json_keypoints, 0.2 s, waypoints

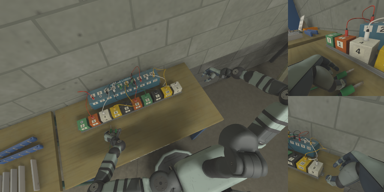R 511 -304 1066, 7 57 -82, 99 -13 -1, 16, tips 13 20 104, 12 59 105, 6 37 63, -8 34 55. L 499 412 817, 64 -21 -74, -31 -95 0, 16, tips 13 -20 104, 13 -60 105, 5 -37 62, -8 -34 56. Base. Camera 119 223 1915, 45 -12 -89, -37 -93 -6
{"right": {"points": [503.0, -372.6, 1164.0, 493.5, -301.7, 1066.1, 528.8, -306.3, 1065.8], "thumb": [12.5, 19.6, 104.2], "index": [12.5, 58.9, 105.0], "middle": [5.6, 36.7, 62.6], "ring": [-8.0, 33.8, 55.1]}, "left": {"points": [421.8, 437.1, 905.5, 493.4, 394.6, 817.2, 504.6, 428.8, 817.2], "thumb": [12.9, -19.5, 104.3], "index": [13.0, -59.6, 105.4], "middle": [5.4, -36.7, 62.4], "ring": [-8.3, -34.1, 55.7]}, "base": [0.0, 0.0, 0.000]}

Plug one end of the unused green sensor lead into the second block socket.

{"right": {"points": [503.1, -371.9, 1164.7, 493.0, -301.2, 1066.5, 529.6, -305.9, 1066.3], "thumb": [12.5, 19.2, 104.6], "index": [12.4, 59.2, 105.0], "middle": [5.6, 36.7, 62.7], "ring": [-7.9, 33.8, 55.2]}, "left": {"points": [422.7, 437.5, 898.1, 493.9, 394.4, 809.8, 505.4, 428.6, 809.7], "thumb": [13.0, -18.7, 104.4], "index": [13.3, -60.0, 105.6], "middle": [5.4, -36.7, 61.9], "ring": [-8.3, -33.9, 55.2]}, "base": [-0.1, 0.0, 0.000]}
